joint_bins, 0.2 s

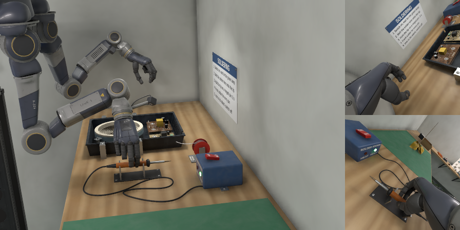R joints -22 5 16 105 -40 -106 78, 387 -288 47, 1 0 -100, 8 -100 0, 10, tips 17 35 125, 21 61 124, 4 59 122, -10 41 66, -22 39 60. L joints 62 31 -30 96 53 -89 -41, 488 360 160, 15 -8 -98, -89 42 -17, 31, tips 15 -24 124, 24 -70 126, 7 -70 125, -10 -40 66, -21 -39 60. Torso joints 614. Base. Camera 360 -1518 584, 12 95 -30, 99 -14 -5

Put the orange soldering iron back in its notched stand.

128 128 128 128 128 128 128 0 128 110 135 128 135 131 128 134 131 128 128 128 128 128 128 128 128 128 128 128 128 128 83 128 128 128 128 128 128 128 128 128 128 128 128 128 128 128 128 128 128 128
